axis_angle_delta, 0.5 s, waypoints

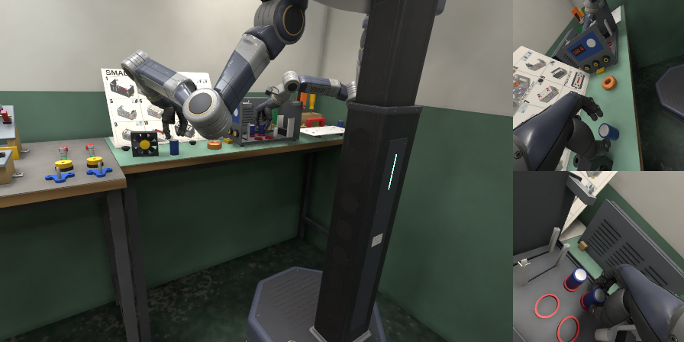R 471 -31 867, 3 3 -100, 97 26 3, 20, tips 14 29 123, 25 65 125, 5 63 123, -10 43 56, -22 41 51. L 370 399 893, 0 0 -100, -50 87 0, 42, tips 15 -19 125, 23 -75 125, 7 -76 125, -10 -40 66, -22 -39 60. Base. Camera -550 689 1104, 78 -53 -34, -55 -83 5

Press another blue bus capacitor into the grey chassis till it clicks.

right position: -0.1 0.2 -0.3; rotation: -0.62 0.78 -0.11 0.8; gripper: 0.5; thumb: 0.1 0.8 -0.2; index: -0.1 -0.4 -0.1; middle: 0.0 -0.3 -0.1; ring: 0.0 -0.1 0.0; little: 0.1 0.0 0.1
left position: 0.2 0.0 0.0; rotation: -0.22 0.96 0.15 0.2; gripper: 4.2; thumb: 0.0 0.0 0.0; index: 0.0 0.0 0.0; middle: 0.0 0.0 0.0; ring: 0.0 0.0 0.0; little: 0.0 0.0 0.0
base: 0.0 0.0 0.0
